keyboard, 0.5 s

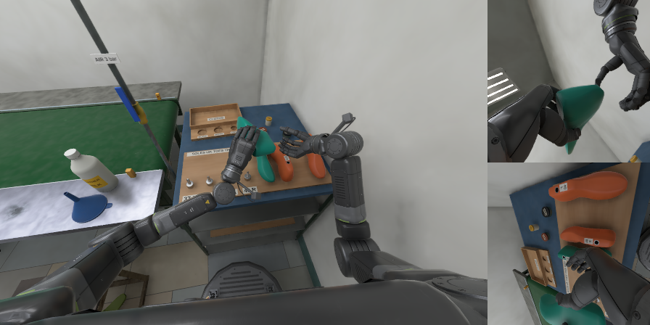R 152 404 475, -76 6 64, 27 93 24, 58, tips 16 11 124, 21 84 125, 4 84 125, -12 84 122, -27 86 109. L 35 392 446, 30 17 94, -27 96 -8, 44, tips 16 -15 124, 21 -75 125, 4 -75 126, -13 -72 122, -27 -72 109. Base. Head -5 50. Camera 1455, 0 77 64, 100 0 0

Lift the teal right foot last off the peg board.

R> a22 f28 w18 i6 e3 l20 L> a51 f13 s3 k6 e1 j19 x15
